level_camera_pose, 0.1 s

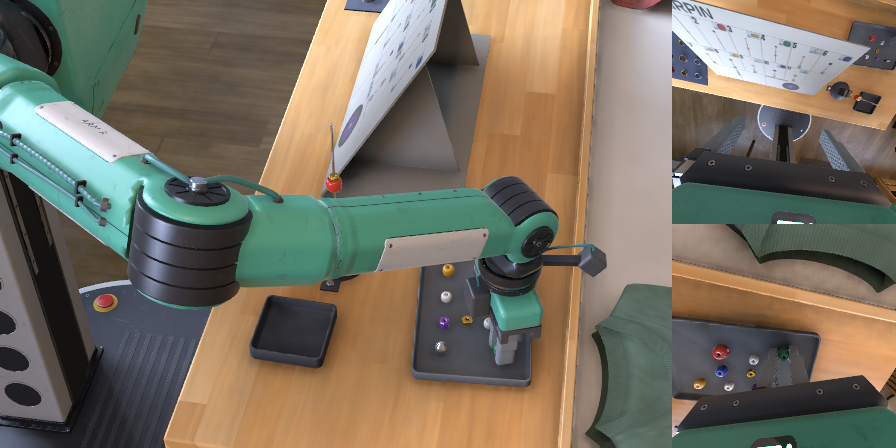R 161 1032 849, 0 100 0, 18 0 -98, 16. L -29 682 1261, 0 100 0, -16 0 -99, 110. Camera 1901, -2 70 72, 100 3 0
R540758462500600500518500402016 L493670565500600500484500401110

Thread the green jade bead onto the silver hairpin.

R540757462501600500518500402012
